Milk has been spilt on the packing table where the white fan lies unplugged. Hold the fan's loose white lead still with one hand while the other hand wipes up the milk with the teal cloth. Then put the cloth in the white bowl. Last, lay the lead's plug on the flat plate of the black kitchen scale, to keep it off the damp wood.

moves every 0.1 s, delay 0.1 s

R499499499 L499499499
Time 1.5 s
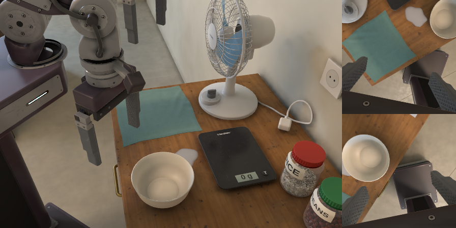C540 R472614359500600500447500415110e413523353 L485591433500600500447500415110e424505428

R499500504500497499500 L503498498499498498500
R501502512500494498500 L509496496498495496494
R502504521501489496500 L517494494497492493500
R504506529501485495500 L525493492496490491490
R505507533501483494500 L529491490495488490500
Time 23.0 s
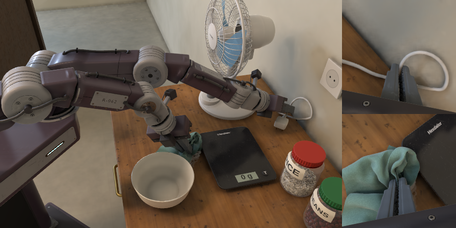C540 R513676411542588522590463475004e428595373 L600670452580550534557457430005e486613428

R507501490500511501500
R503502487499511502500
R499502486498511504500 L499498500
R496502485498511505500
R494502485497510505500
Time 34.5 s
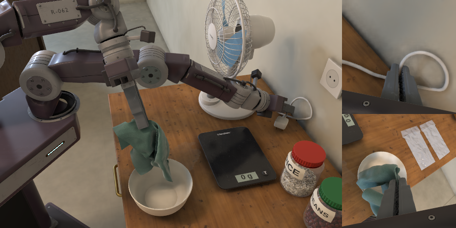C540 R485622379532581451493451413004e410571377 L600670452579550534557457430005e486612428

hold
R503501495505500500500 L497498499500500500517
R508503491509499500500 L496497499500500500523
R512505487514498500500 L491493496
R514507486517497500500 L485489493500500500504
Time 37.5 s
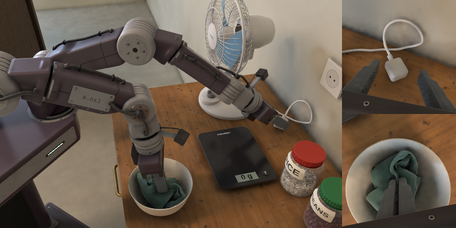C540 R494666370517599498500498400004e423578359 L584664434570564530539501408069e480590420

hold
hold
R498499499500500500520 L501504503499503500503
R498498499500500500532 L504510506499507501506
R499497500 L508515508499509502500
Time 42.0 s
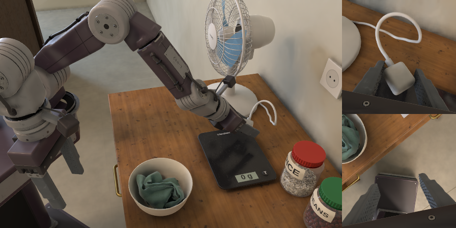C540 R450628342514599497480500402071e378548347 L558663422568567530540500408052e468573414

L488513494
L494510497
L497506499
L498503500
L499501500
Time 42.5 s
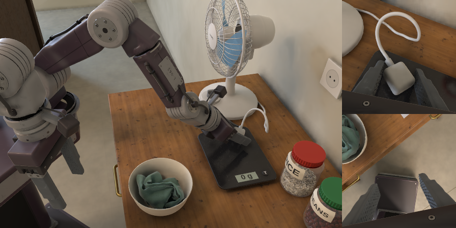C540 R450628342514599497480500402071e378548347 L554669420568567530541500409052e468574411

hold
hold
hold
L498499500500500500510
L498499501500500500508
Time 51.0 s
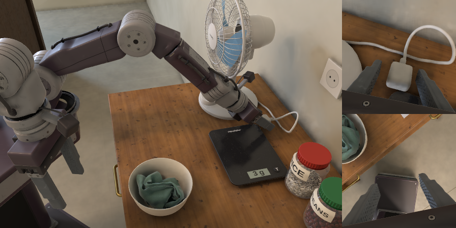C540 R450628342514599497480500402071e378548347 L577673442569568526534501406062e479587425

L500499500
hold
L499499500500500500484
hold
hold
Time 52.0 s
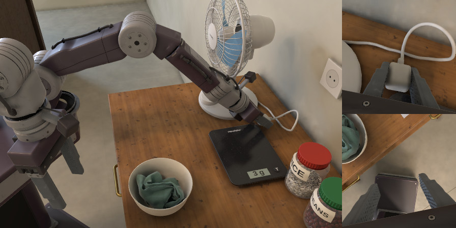C540 R450628342514599497480500402071e378548347 L578674442568568525534500406035e480589426

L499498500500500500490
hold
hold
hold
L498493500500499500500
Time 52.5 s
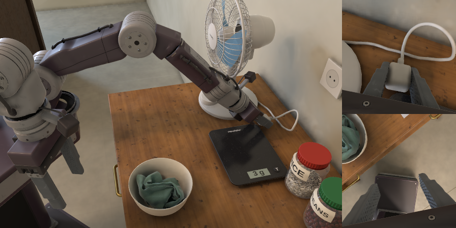C540 R450628342514599497480500402071e378548347 L578674442569568525534500406035e480588426

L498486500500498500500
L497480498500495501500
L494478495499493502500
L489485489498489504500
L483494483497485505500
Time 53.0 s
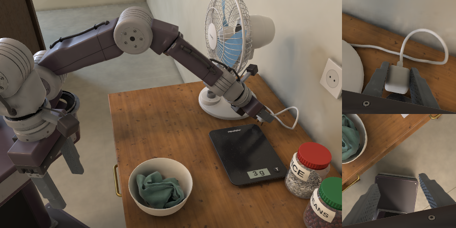C540 R450628342514599497480500402071e378548347 L576666441565570530542500409037e478585424

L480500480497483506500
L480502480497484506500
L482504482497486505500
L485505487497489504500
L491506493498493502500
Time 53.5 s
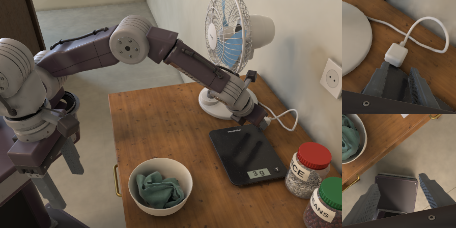C540 R450628342514599497480500402071e378548347 L567667431548577541565500424036e478586415

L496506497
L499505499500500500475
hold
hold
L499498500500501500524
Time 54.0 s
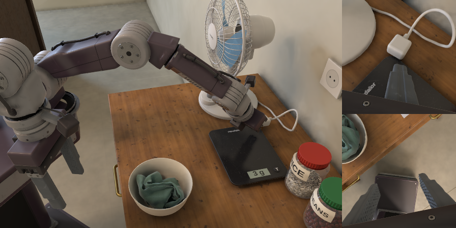C540 R450628342514599497480500402071e378548347 L566669430546579542568500426000e478589413

L500497503501504499500
L501496507502508497540
L503495510503512495520
L504494511503515494518
L504494511503517494500
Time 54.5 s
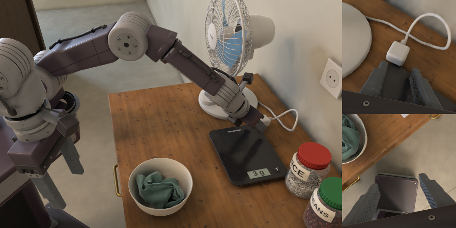C540 R450628342514599498480500402071e378548347 L567668433555575538557500418055e477585416

L504495510503517494508
L506499510503514496500
L508503509502510497500
L510507508501506498500
L511510506
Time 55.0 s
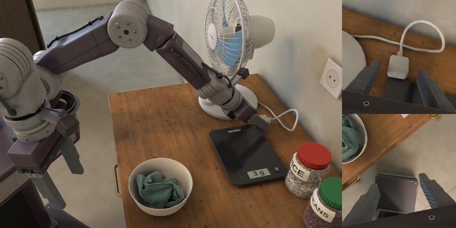C540 R450628342514599498480500402071e378548347 L571668438568569526535500406066e475581423

L511510505
L510508504
L508506503
L505504502
L502501501
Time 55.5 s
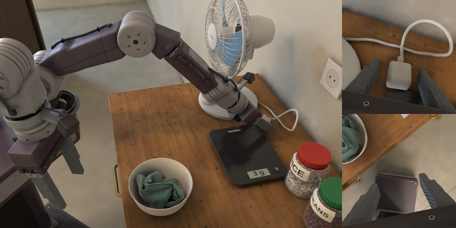C540 R450628342514599497480500402071e378548347 L577674441568569525534500406066e479588425

hold
hold
L499499500500500500482
hold
hold
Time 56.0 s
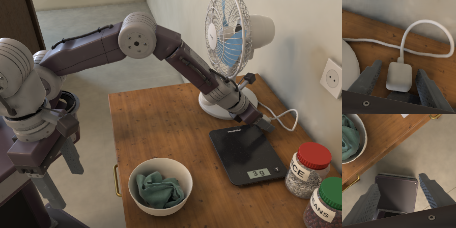C540 R450628342514599497480500402071e378548347 L577674441568568525534500406048e480589425

hold
L499498500500500500482
hold
hold
hold
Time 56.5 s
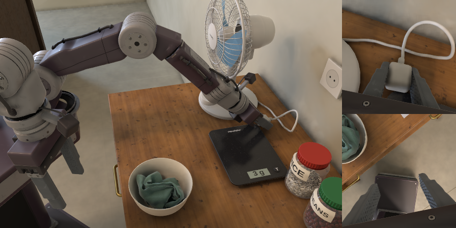C540 R450628342514599497480500402071e378548347 L577674441568569525534500406036e480589425

L498498499500500499490
L498499499500500499490
L499499499500500500490
L499498500
hold
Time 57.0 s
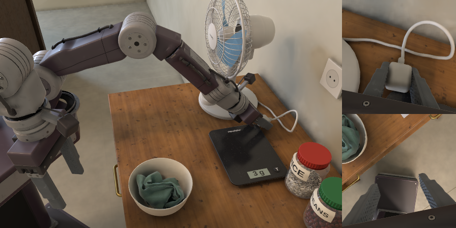C540 R450628342514599497480500402071e378548347 L577674441569568525534500406035e480589425

hold
hold
hold
L498493500500498500500
L498486499500496501500
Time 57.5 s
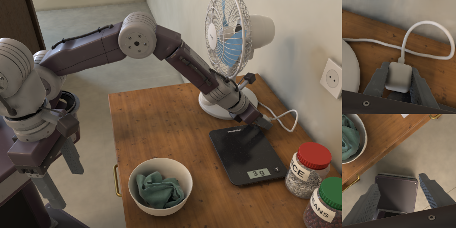C540 R450628342514599497480500402071e378548347 L577674441568569525535500406035e480589425

L496480497499493502500
L493479494499491502500
L488486490498488503500
L485494487497485504500
L484499484497483505500
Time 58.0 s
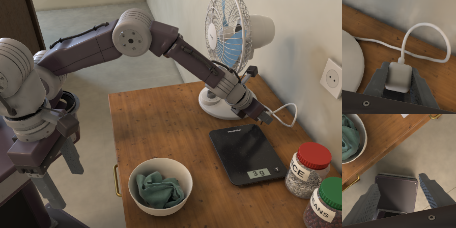C540 R450628342514599497480500402071e378548347 L574666438561572534550499413035e478585421

L483501483498484505500
L485502485498488503500
L489504489499492502500
L493505494
L496506496
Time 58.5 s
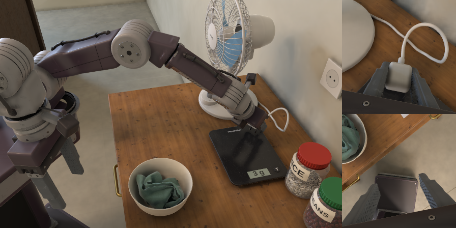C540 R450628342514599497480500402071e378548347 L567668431547577543568500426035e478588414

L498505498
L498503498
hold
hold
L499499500
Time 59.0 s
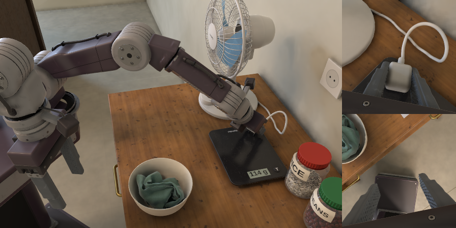C540 R450628342514599497480500402071e378548347 L567671430547577543568500426035e479590413

hold
hold
L499499500500500500510
L499499501500500500504
L498499501500500500508
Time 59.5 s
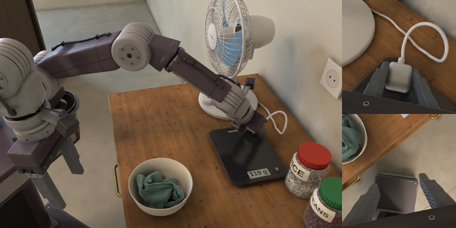C540 R450628342514599497480500402071e378548347 L567671430547577543568500426046e479590413

hold
L498498500500500500507
hold
L498499501500500500505
hold
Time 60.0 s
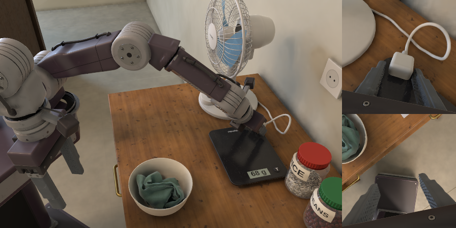C540 R450628342514599497480500402071e378548347 L566671431547577543568500426053e479589413

L499499500500500499504
L499499500
L498498500500500500500
hold
hold
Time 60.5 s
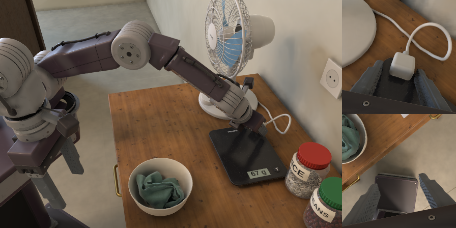C540 R450628342514599497480500402071e378548347 L566671431547577543568500426057e478589413

L499499500
hold
hold
L496496497503500500500
L493492495506501499500
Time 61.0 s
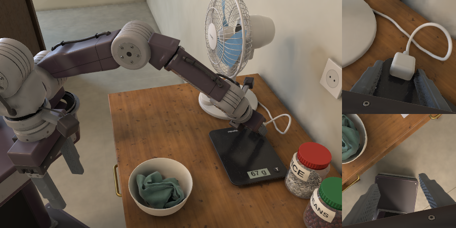C540 R450628342514599497480500402071e378548347 L566671431547577544568500426057e479589413

L491489492510503499500
L492488492513503499500
L495490494515503499500
L497492497515504499490
L499494498516504499500
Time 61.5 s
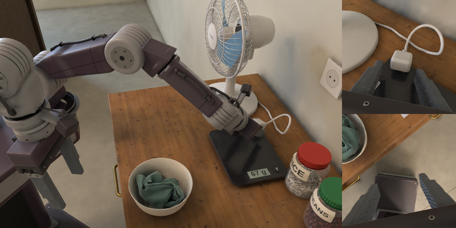C540 R450628342514599497480500402071e378548347 L563666428551565556564515424057e477588407

L500494498516503499479
L500494498515503499500
L500494497516506501500
L499496499521513513500
L499498499526520527500
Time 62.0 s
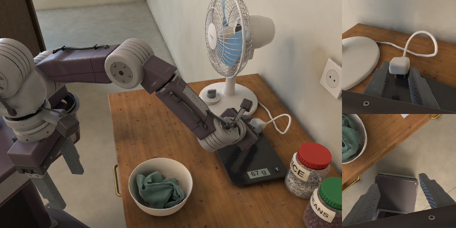C540 R450628342514599497480500402071e378548347 L564663427556548567556538426036e477594401

L499498500529524534500
L499499500529524535500
L499499500527523533500
L499499500524520530500
L499499501520516524500
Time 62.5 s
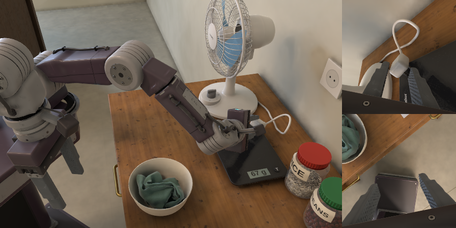C540 R450628342514599498480500402071e378548347 L564663427557547568489586450036e477595400

L499499500515512518500
L499499500508507510500
hold
hold
hold
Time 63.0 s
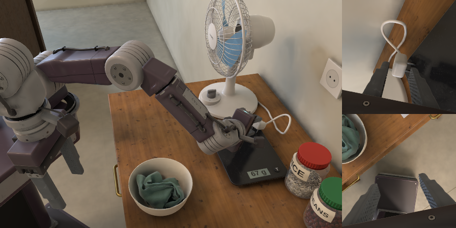C540 R450628342514599498480500402071e378548347 L564663427556547568463588470036e477595400

L501500503
L503503506
L505504507
L505504507
L504503506
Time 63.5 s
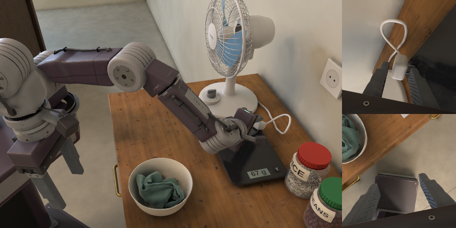C540 R450628342514599498480500402071e378548347 L566665429556547568464588469036e478596401

L503503505
hold
hold
hold
L499499500500500500493
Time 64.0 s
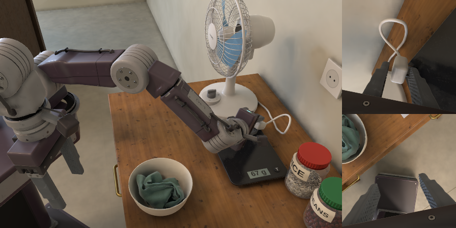C540 R450628342514599497480500402071e378548347 L567666431556547568464588469036e479598403

hold
hold
hold
L499498500500500500493
hold
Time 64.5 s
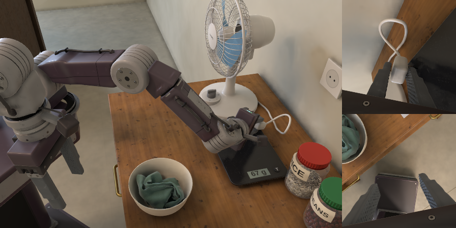C540 R450628342514599497480500402071e378548347 L567666431556547568463588469023e479598403

hold
hold
L499498500500500499490
L499498499500500499490
L498499499500500500490
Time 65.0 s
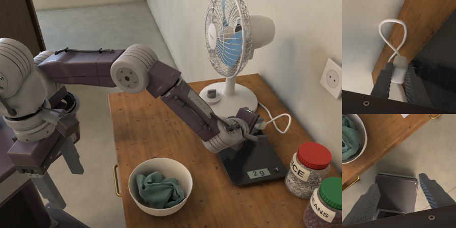C540 R450628342514599497480500402071e378548347 L567666431556547568464588469023e479598403

L498499500
hold
hold
hold
hold
